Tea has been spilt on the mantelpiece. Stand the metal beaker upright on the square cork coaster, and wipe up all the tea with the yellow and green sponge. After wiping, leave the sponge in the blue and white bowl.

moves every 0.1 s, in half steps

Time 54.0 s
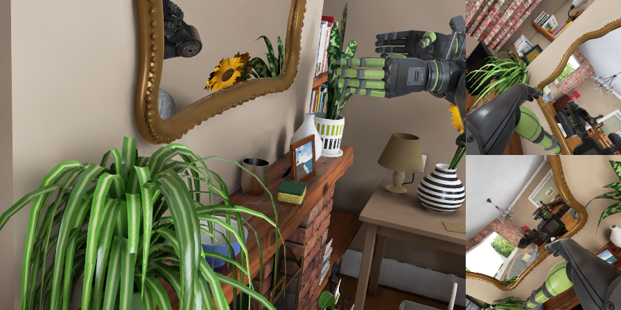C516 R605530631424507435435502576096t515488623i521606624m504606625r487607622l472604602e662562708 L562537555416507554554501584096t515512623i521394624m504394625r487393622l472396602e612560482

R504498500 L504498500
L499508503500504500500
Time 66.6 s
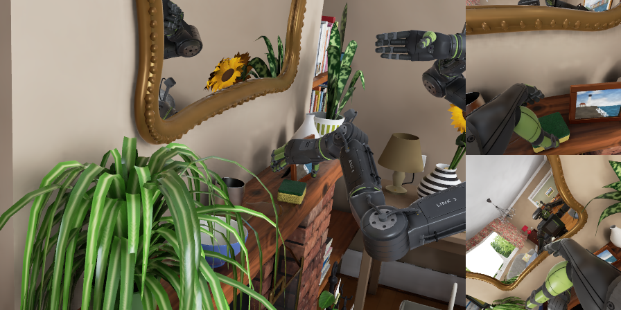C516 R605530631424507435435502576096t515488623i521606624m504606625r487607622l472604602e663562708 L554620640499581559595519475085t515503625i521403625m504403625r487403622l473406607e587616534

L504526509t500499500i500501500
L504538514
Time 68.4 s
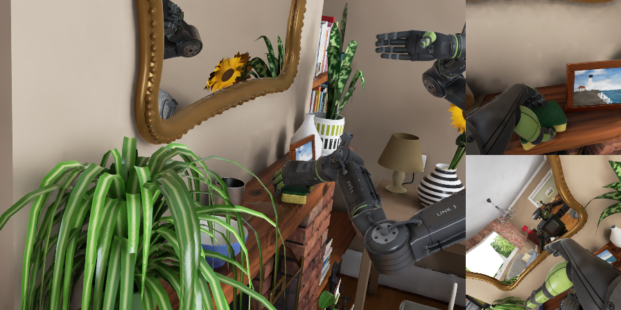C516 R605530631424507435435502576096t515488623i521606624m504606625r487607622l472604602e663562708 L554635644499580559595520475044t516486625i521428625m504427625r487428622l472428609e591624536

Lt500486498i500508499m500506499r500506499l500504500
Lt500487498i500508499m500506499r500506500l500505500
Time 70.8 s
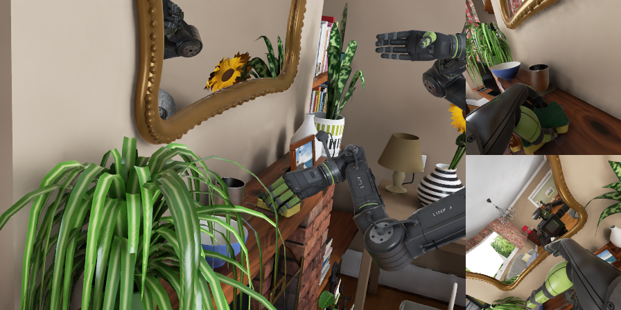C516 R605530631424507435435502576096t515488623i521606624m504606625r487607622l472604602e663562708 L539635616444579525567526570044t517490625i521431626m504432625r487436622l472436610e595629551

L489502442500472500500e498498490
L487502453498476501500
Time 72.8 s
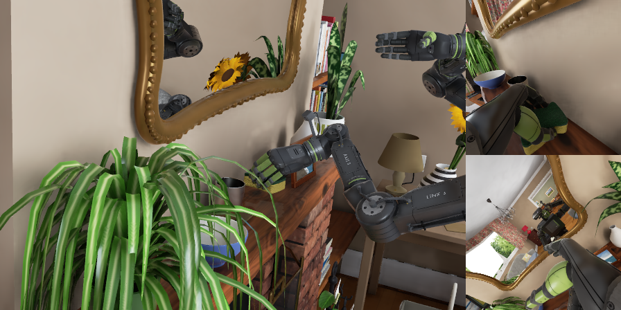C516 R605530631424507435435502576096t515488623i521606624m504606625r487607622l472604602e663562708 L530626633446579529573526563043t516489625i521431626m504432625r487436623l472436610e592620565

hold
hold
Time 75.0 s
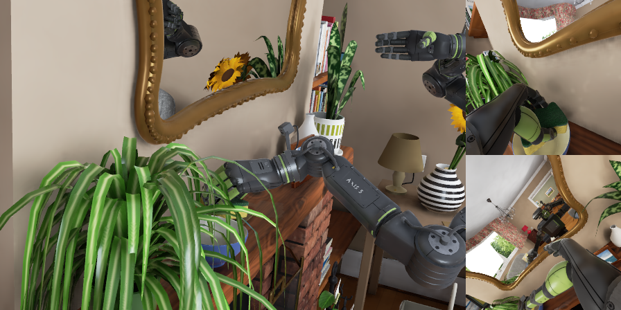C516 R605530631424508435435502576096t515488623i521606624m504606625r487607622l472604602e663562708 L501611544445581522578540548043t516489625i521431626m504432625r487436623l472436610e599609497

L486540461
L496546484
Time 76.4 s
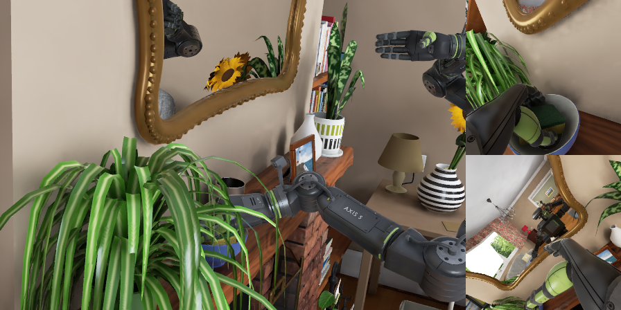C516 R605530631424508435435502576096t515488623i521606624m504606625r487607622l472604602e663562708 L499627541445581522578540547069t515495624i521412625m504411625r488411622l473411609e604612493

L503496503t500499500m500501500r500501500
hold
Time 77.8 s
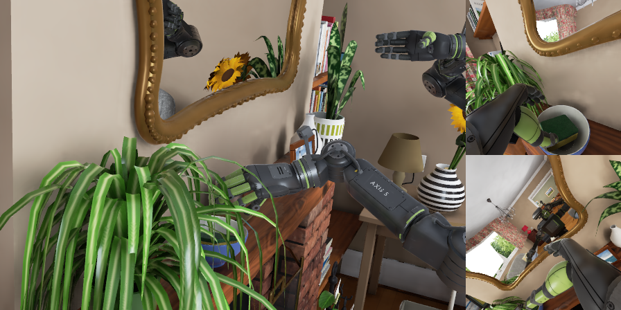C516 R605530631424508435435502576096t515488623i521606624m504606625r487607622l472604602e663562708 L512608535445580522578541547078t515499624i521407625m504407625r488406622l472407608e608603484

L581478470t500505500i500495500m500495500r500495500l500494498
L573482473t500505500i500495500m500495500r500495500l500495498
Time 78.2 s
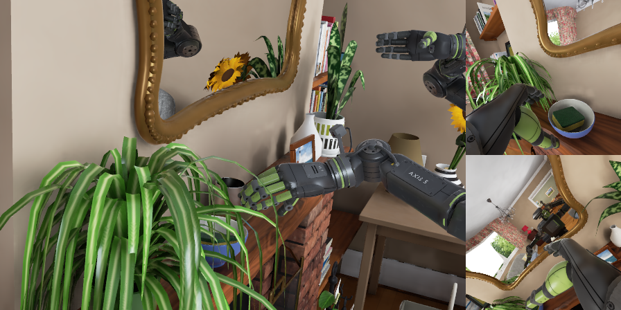C516 R605530631424507435435502576096t515488623i521606624m504606625r487607622l472604602e663562708 L525605529445580522578541547088t515505624i521401625m504402625r488401622l472401605e620588473

L518494497
hold
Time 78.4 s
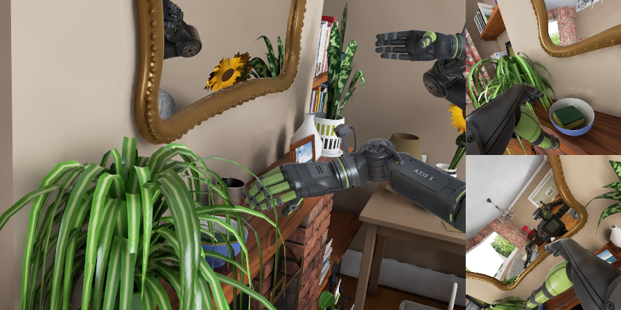C516 R605530631424508435435502576096t515488623i521606624m504606625r487607622l472604602e663562708 L527604529445581522578541547089t515505624i521401625m504402625r488401622l472401605e622585471

hold
hold
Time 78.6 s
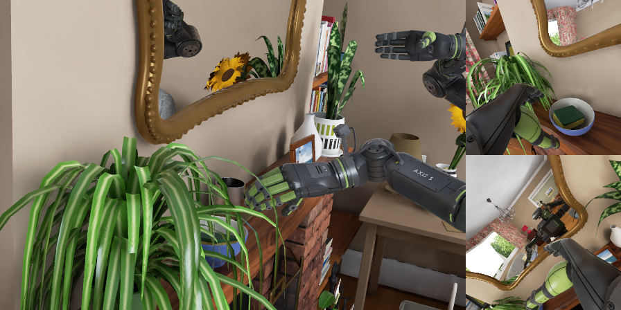C516 R605530631424508435435502576096t515488623i521606624m504606625r487607622l472604602e663562708 L526604529445581522578540547089t515505624i521401625m504402625r488401622l472401605e622584471

hold
hold
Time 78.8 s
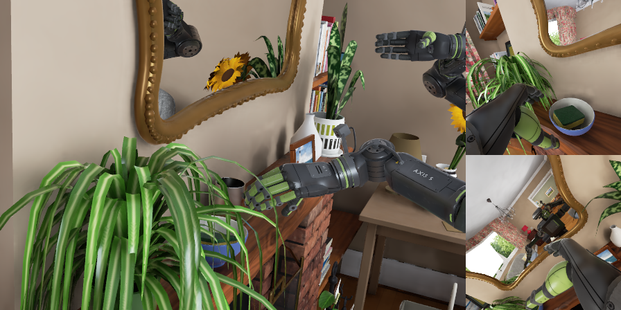C516 R605530631424508435435502576096t515488623i521606624m504606625r487607622l472604602e663562708 L526604529445581522578540547089t515505624i521401625m504402625r488401622l472401605e622584471

hold
hold
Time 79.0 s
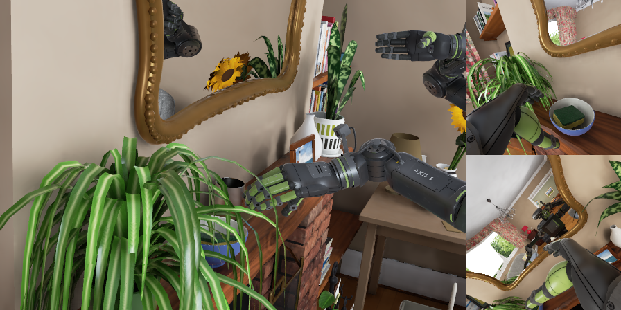C516 R605530631424508435435502576096t515488623i521606624m504606625r487607622l472604602e663562708 L527604529445581522578541547089t515505624i521401625m504402625r488401622l472401605e622584471

L503498501
hold
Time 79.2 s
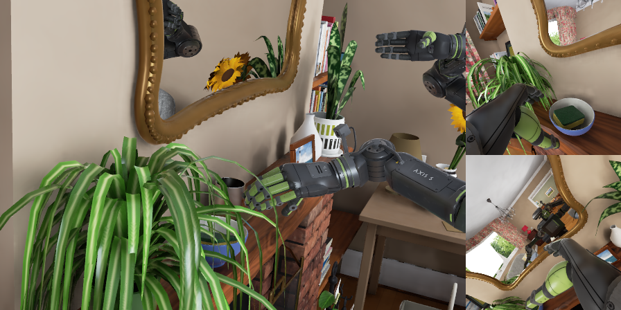C516 R605530631424508435435502576096t515488623i521606624m504606625r487607622l472604602e663562708 L527604529445581522578540547089t515505624i521401625m504402625r488401622l472401605e622584471

hold
hold
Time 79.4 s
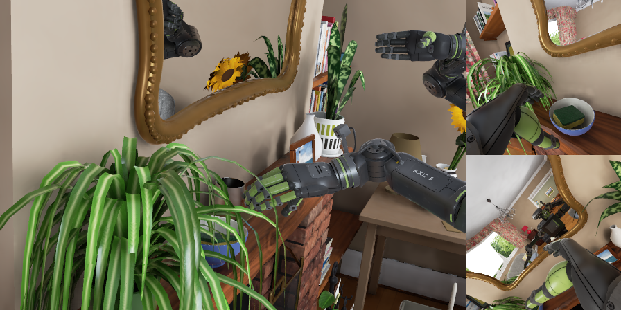C516 R605530631424508435435502576096t515488623i521606624m504606625r487607622l472604602e663562708 L527604529445581522578540547089t515505624i521401625m504402625r488401622l472401605e622584471

hold
hold
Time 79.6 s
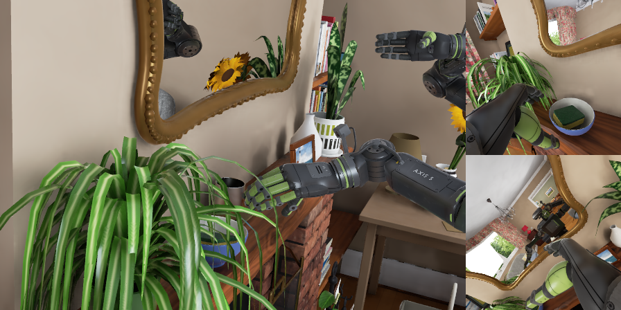C516 R605530631424508435435502576096t515488623i521606624m504606625r487607622l472604602e663562708 L527604529445581522578540547089t515505624i521401625m504402625r488401622l472401605e622584471

hold
hold
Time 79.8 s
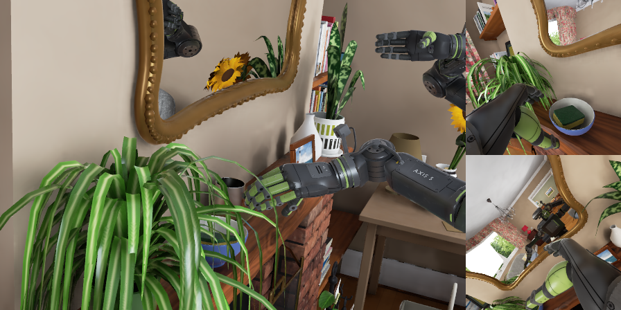C516 R605530631424508435435502576096t515488623i521606624m504606625r487607622l472604602e663562708 L527604529445581522578540547089t515505624i521401625m504402625r488401622l472401605e622584471

done
